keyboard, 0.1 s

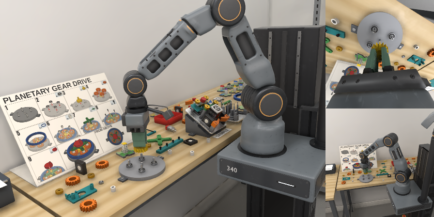R -98 384 911, 0 100 1, -14 1 -99, 12. Base. Camera 482, -2 29 96, 100 7 0

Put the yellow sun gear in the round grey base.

> f5 x12
